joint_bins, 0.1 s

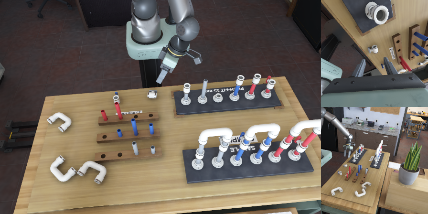R joints -19 14 2 123 -29 55 -29, 417 48 134, 1 -41 -91, 93 -33 15, 54. Torso joints 528. Base. Camera 1077 13 803, -60 2 -80, 8 100 -4

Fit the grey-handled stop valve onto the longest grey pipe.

126 135 126 133 117 122 133 125 128 128 128 128
